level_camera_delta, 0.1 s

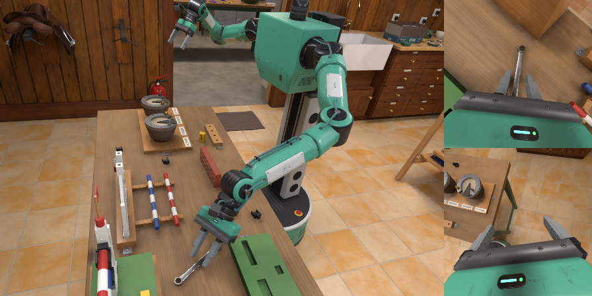R -195 432 1610, -44 82 -36, -63 0 77, 110. L 5 674 509, -39 79 -48, -78 0 63, 33. Base. Camera 698, 5 55 84, 100 -9 0

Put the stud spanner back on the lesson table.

R500500500 L505462508500500500500 B500500500
